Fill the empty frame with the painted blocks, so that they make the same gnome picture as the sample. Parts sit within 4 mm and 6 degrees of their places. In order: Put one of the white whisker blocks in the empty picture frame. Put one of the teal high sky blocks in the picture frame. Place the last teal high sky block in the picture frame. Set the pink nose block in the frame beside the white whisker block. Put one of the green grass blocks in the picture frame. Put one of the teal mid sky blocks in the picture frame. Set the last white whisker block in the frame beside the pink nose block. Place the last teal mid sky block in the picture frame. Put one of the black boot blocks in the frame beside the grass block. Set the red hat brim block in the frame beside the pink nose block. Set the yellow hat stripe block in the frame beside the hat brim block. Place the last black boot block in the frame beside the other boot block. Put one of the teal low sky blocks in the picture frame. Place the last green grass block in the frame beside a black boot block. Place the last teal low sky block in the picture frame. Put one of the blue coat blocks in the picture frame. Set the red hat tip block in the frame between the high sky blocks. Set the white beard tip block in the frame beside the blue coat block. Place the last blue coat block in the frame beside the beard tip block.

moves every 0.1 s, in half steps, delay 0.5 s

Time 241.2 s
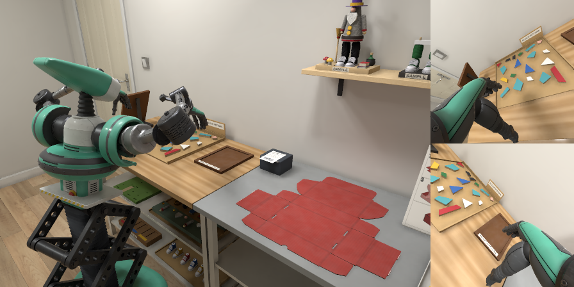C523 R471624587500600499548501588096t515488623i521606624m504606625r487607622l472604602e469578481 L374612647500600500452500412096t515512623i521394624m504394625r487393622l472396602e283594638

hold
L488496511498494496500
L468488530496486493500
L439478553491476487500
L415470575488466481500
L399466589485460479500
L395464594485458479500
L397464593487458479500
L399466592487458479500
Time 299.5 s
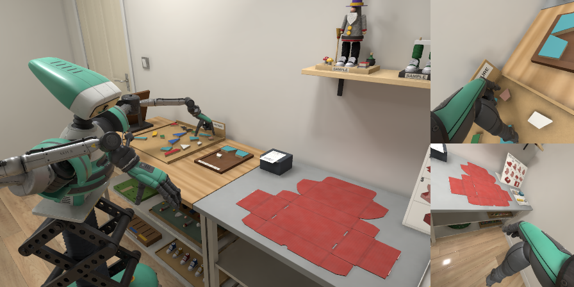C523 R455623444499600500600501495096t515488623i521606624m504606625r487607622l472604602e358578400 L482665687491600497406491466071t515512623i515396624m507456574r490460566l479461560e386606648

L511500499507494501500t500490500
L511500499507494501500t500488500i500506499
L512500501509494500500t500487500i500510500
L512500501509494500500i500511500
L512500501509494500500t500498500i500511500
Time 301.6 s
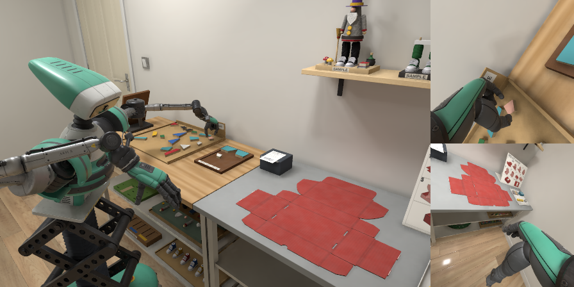C523 R455623444499600500600501495096t515488623i521606624m504606625r487607622l472604602e358578400 L490665688489598517414500449024t515480624i515426625m506456574r490460566l479461560e393611647

L500508500
hold
hold
hold
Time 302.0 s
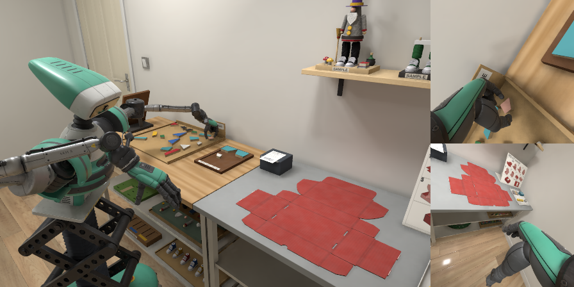C523 R455623444499600500600501495096t515488623i521606624m504606625r487607622l472604602e358578400 L490670689490598518412500452024t515480624i515426625m506456574r490460566l479461560e392611648

Lt500495500i500506500
Lt500489500i500511500
Lt500488500i500512500
Lt500496499i500504499m500500499r500500499l500500499
Lt500494498i501507497m500500497r500500497l500500498
Lt501490497i502511496l500500497
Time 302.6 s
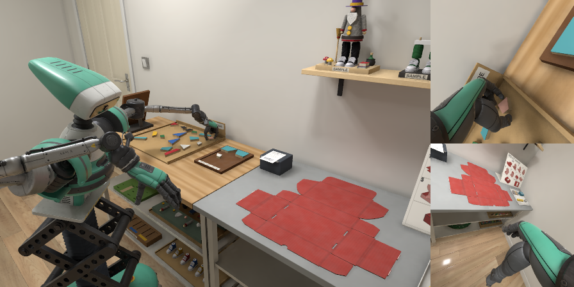C523 R455623444499600500600501495096t515488623i521606624m504606625r487607622l472604602e358578400 L490671689490598518412500452024t515480624i515426625m506456574r490460566l479461560e392612648

L500490500m500500497r500500497
L500472500i501509498m500500497r500500497l501500497
L506460481500498500500m500500497r500500497
L515462445500494500500m500500497r500500497l501499498
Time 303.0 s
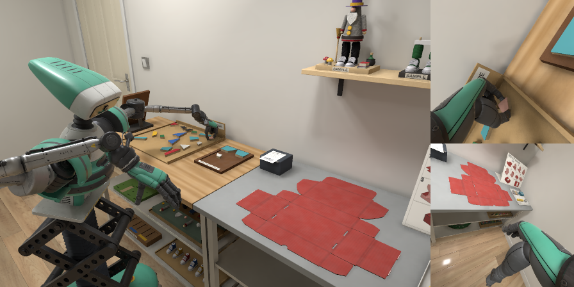C523 R455624444499600500600501495096t515488623i521606624m504606625r487607622l472604602e358578400 L490671689490598518412500452012t515472624i515434626m506456574r490460566l479461559e392612648

L525472407500488500500m500500497r500500497l500500498
L532476381500484500500
L535482366500482500500m500500497r500499497l500500498
L535490361501482502500e554530484
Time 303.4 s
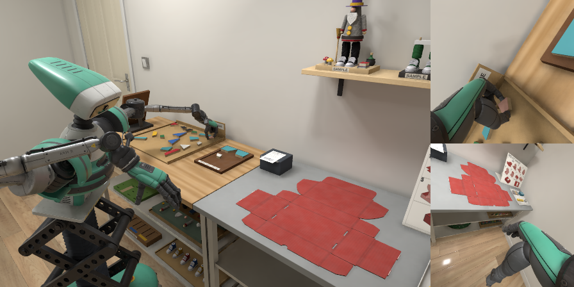C523 R455623444499600500600501495096t515488623i521606624m504606625r487607622l472604602e358578400 L490668689490598518412500452011t515472624i515435625m507456570r490460562l479461556e392611648

L537496360499482503500m500500497l500499498
L537498360498482501500
L534508364498484501500m500499498r499499499l500499499
L531514372500486500500
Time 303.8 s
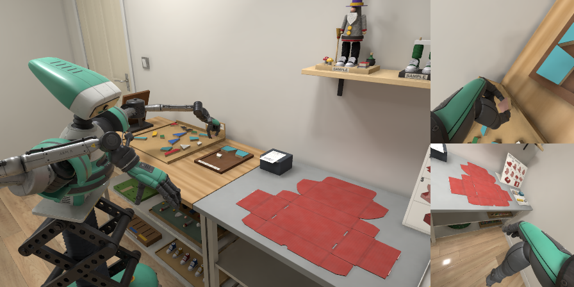C523 R455623444499600500600501495096t515488623i521606624m504606625r487607622l472604602e358578400 L495662669489598518417500445011t515472624i515435625m507456567r490460559l479461554e395613647

L526516393501488502500
L517514424501492502500r500498499l500499500
L509510460500496500500
L503506485
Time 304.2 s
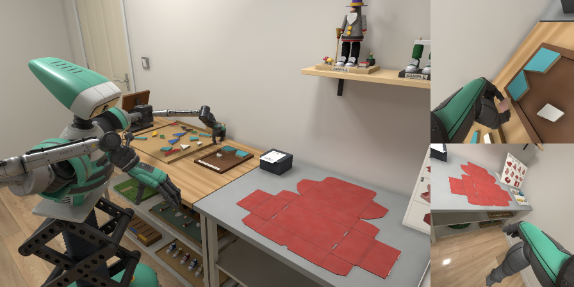C523 R455623444499600500600501495096t515488623i521606624m504606625r487607622l472604602e358578400 L501662645486598516424500436011t515472624i515435625m507456564r490459557l479460552e406619643

hold
hold
hold
L500500500
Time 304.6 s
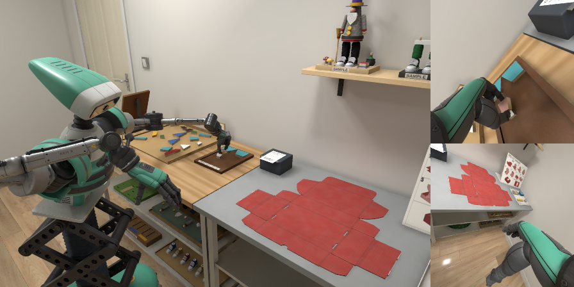C523 R455624444499600500600501495096t515488623i521606624m504606625r487607622l472604602e358578400 L506664623485598515429500429012t515472624i515435625m507455562r490458556l478459551e418626634

L499504498500498500500
L500508496
L501510497500498500500
L502508499
L500508500
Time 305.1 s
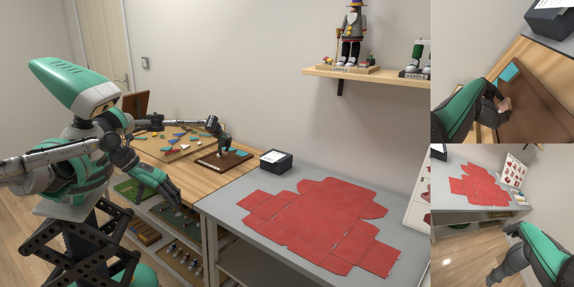C523 R455623444499600500600501495096t515488623i521606624m504606625r487607622l472604602e358578400 L507665621485598515430500429012t515472624i515435625m507455562r490457556l478458551e419627633

L499508498
L497510499
L500508500e499496503
L500508500
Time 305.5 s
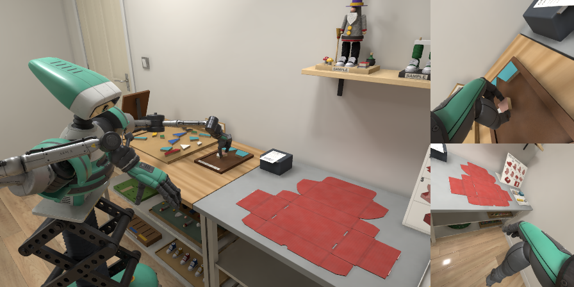C523 R455624444499600500600501495096t515488623i521606624m504606625r487607622l472604602e358578400 L507667621485598514431500428012t515472624i515435625m507455562r490457556l478458551e420628633

L500508500
L498508501
L498508501
L497506504
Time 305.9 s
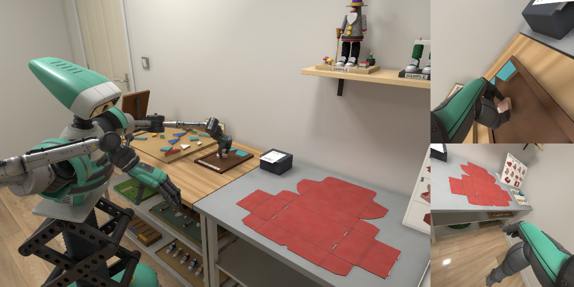C523 R455623444499600500600501495096t515488623i521606624m504606625r487607622l472604602e358578400 L507669620485598514431500428012t515472624i515435625m507455562r490457556l478458551e420628633

L496504504
L497500504
hold
hold
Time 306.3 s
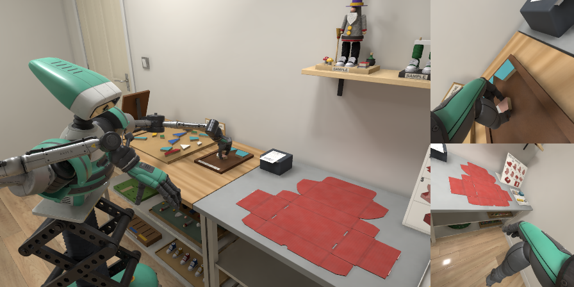C523 R455623444499600500600501495096t515488623i521606624m504606625r487607622l472604602e358578400 L507670620485598514431500428012t515472624i515435625m507455562r490457556l478458551e420628633

L500498500t501495499i501505499
Lt500501500i500501500
Li500499500
Lt500502500i500498500
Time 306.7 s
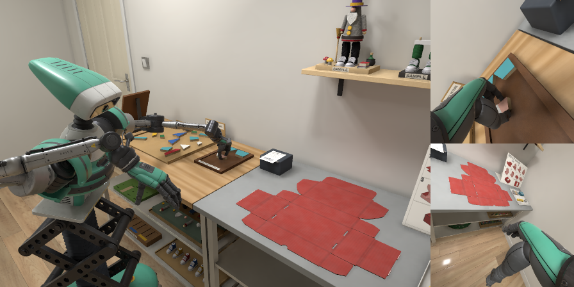C523 R455623444499600500600501495096t515488623i521606624m504606625r487607622l472604602e358578400 L506671621485598514431500428012t515472624i515435625m507455562r490457556l478458551e419628633

Lt500502500i500498500
Li500498500
Lm500501502r500501502l500500501
Lt500501500m500501507r500502504l501502503
Lt500501500i500499500m500501508r500501503l500501503
